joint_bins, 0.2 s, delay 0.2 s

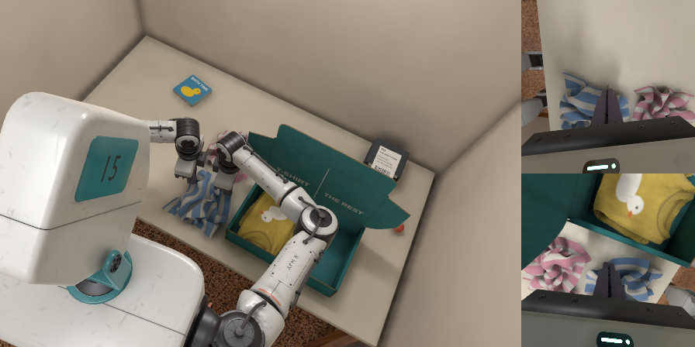R joints 74 20 -90 81 76 -82 -30, 494 -72 44, 1 0 -100, -100 -5 -1, 3. L joints 74 16 -90 79 76 -82 -19, 488 44 44, 0 0 -100, 99 12 0, 3. Torso joints 405. Base. Camera -27 -229 1179, 47 6 -88, 32 -94 11

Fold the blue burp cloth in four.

136 132 135 141 132 118 143 9 137 140 134 141 134 119 118 7 128 128 128 128
